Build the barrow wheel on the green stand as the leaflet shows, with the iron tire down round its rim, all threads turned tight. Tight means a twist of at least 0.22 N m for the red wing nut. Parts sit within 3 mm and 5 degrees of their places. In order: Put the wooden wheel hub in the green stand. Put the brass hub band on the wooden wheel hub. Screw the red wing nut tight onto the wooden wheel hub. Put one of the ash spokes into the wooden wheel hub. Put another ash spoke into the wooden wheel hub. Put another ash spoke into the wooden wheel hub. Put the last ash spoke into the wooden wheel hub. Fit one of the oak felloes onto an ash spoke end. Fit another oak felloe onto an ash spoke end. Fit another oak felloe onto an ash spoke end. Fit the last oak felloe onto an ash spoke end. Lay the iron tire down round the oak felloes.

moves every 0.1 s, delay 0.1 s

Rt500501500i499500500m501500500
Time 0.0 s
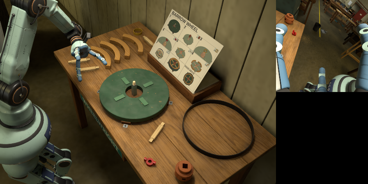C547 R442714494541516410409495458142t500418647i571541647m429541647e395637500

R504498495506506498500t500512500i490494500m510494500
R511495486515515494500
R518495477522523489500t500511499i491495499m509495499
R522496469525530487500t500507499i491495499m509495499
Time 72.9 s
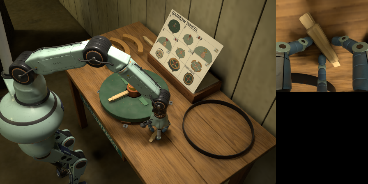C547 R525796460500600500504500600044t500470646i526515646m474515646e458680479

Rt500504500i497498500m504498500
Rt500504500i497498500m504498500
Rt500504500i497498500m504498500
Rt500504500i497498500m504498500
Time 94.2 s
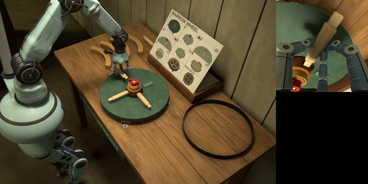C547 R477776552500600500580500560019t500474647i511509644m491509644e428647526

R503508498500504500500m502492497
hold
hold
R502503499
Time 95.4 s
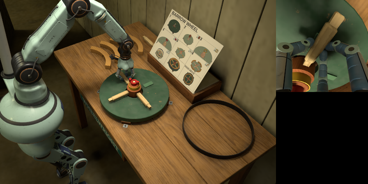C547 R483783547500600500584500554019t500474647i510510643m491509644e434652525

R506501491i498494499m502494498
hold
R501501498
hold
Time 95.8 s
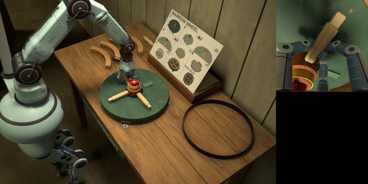C547 R485783544499600500584500554019t500474646i510510644m492509643e435652523

hold
Rt500505499i499497499m501497499
Rt500501500i499500500m499500500
Rt500498500i502501500m498501500
Rt500496499i504502500m496502500
Rt500493500i512505501m486506502
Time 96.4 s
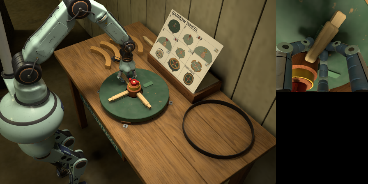C547 R485783544500600500584500554022t500472647i511511644m491510643e435652523

Rt500493500i514505502m484505503
Rt500498500
Rt500502500i507501502
Rm496500501
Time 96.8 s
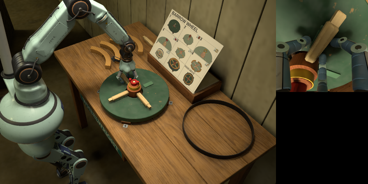C547 R485783544500600500584500554044t500467647i524515646m476515646e435652523

hold
Rt500501500
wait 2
R500489500501500499500t500496500i504502500m496503500
R500477501502500496500
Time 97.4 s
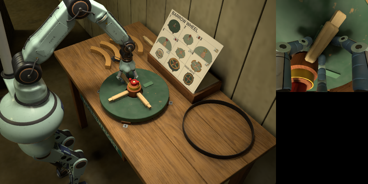C547 R485783544500600500584500554045t500469647i526515647m474515647e434651523

R501469506504503491500i504502500
R502469514507507487500m498501500
R505478526511511483500
R508490535514513482500
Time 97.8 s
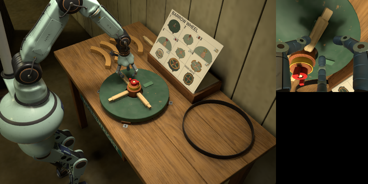C547 R486770548516598508587482547053t500465647i530517647m470518647e424641520

R507496532514511485500
R505498523512508490500
R505499518509506492500
R504500518509506492500
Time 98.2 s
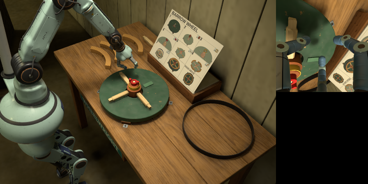C547 R489768560536591521587460529054t500465647i530517647m470518647e421641522

R504501525513507491500
R507502534520509489500
R509502541523511490500
R510502542521512497500
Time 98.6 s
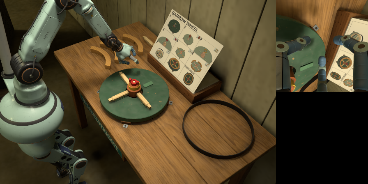C547 R493768571551580533582444510054t500465647i530517647m470518647e423643526

R509502535515509502500
R505502518
hold
R499500500501500500500
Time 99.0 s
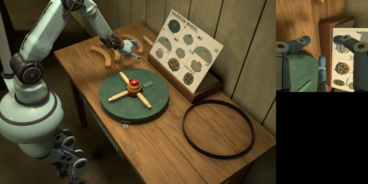C547 R497769585557571542581443487054t500465647i530517647m470518647e426649533

hold
R500500500
B502502500
B509507500
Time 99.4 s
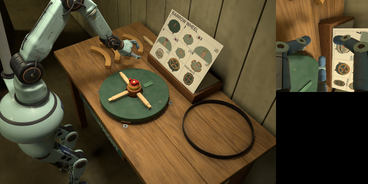C547 R496768585557570543581443486054t500465647i530517647m470518647e426649533

B519515500
B528522499
B534527499
B538530500
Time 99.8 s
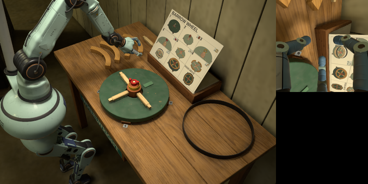C547 R500768596557570543581443486054t500465647i530517647m470518647e430649546

B538531500
B536529499
B531524499
B523518500
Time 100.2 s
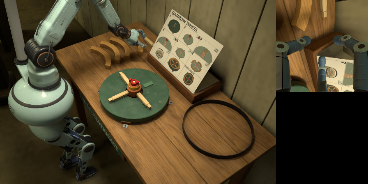C547 R507769617557570542581443486054t500465647i530517647m470518647e437649566

B514511500
hold
hold
hold
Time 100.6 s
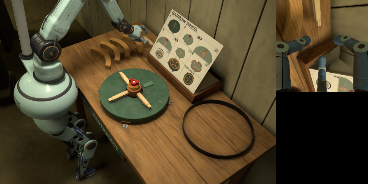C547 R510769623557571542581443486054t500465647i530517647m470518647e439649570

hold
hold
hold
hold
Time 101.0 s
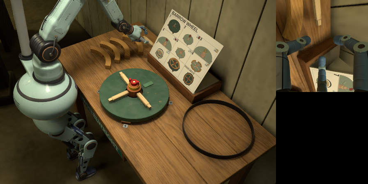C547 R509768622557570542581443486054t500465647i530517647m470518647e438649570

R505502519498505512500
R510504539497510525500
R511505545495513529500
R512505541492514527500
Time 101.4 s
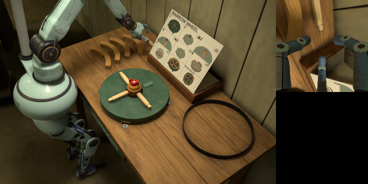C547 R511770630546581537589458481054t500465647i530517647m470518647e439652573

R510507536490514523500
R509510533490513520500
R508512530490513518500
R506514522490513514500
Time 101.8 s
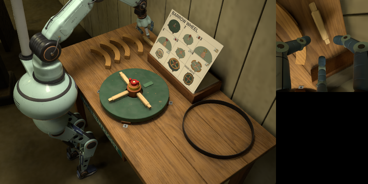C547 R516774646520596517593488464054t500465647i530517647m470518647e447670585

R504513513492511510500
R502507506496507505500
R500502502
hold
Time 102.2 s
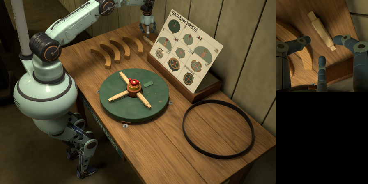C547 R517779652505600504587497450054t500465647i530517647m470518647e452693593

R500500500
hold
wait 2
R500499499
hold
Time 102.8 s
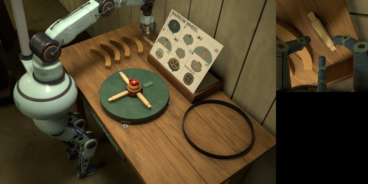C547 R517779652506600504587497450054t500465647i530517647m470518647e452692593

R501500500
hold
hold
R501510500500499500500
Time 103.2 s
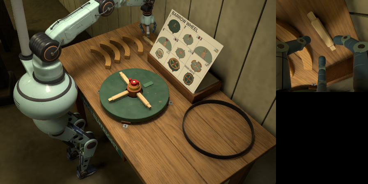C547 R517779652506600504587497450054t500465647i530517647m470518647e452692593

R502523501500497500500
R502528501500497500500
R502525501500498500500
R501523500
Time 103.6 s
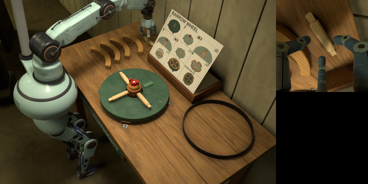C547 R518787652505600504588497453054t500465647i530517647m470518647e453698593

R501522500
R500515500
hold
hold
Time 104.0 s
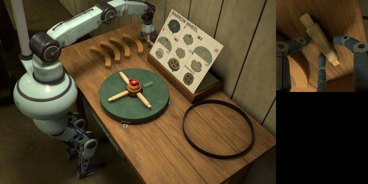C547 R518796652505600504589498454054t500465647i530517647m470518647e454705594

R500501500t500502500i497499500m502499500
Rt500505500i495497500m505497500
R500501499t500505500
Rt500505500i495497500m505497500
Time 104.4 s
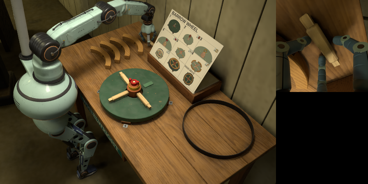C547 R518796652505600504589497454050t500467647i528516647m471517647e454705594

Rt500505500i495497500m505497500
Rt500505500i495497500m505497500
Rt500505500i495497500m505497500
Rt500505500i495497500m505497500
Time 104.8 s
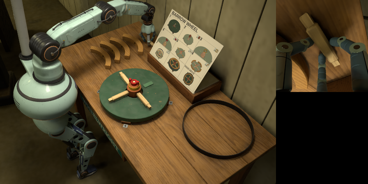C547 R518796652505600504589497454037t500473647i523513647m477513647e454705594

Rt500505500i499500500m502499500
Rt500506500m500500499
Rt500506500
Rt500502499i494496498m504498499
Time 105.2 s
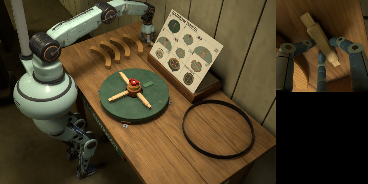C547 R518796652505600504589497454032t500478647i523513648m480511647e454705594

Rt500504498i489493496m508496498
Rt500505496i486491494m511494496
Rt500506497i489493495m509497497
Rt500505498i490494496m506501498
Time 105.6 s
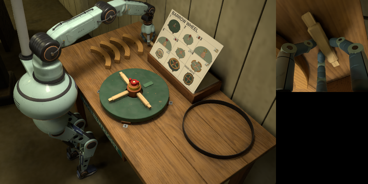C547 R518796652505600504589497454027t500480647i521513648m482508646e454705594

Rt500503499i491494496m504504500
hold
Rt500502499i492493496
R500498500m504504499
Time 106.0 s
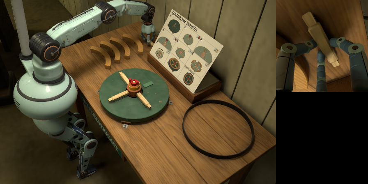C547 R518796652505600504589497454026t500481646i522513648m484507645e454705594

R500490500500501500500
R500480499500504500500
R497471493500510500500m503503500
R494466484500515500500i491495496m503499499
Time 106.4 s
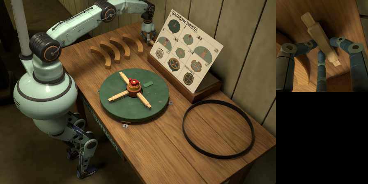C547 R518791652505600504587497451026t500481646i523513648m484508645e453701594

R490464472500517500500
R487468462500517500500
R486473455500518501500
R486478452499518501500i492494497m504502499
